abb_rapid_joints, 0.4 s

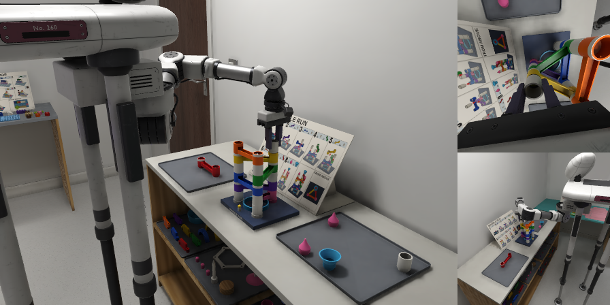R joints -58 107 88 117 74 84 29, 670 -17 236, 0 0 -100, -100 -4 0, 33. Torso joints 661. Base. Camera -147 -910 662, 54 76 -35, 81 -58 -2
MoveAbsJ [-57.6,106.7,88.1,116.8,74.2,84.2,29.0], vmax, fine, tool0;
g_MoveTo 32.9;
Set_torso [660.9];
Set_base [0.0,0.0,0.0];

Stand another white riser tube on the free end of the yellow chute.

MoveAbsJ [-57.5,106.5,88.6,117.0,74.8,83.8,28.9], vmax, fine, tool0;
g_MoveTo 51.8;
Set_base [-0.1,0.1,0.0];
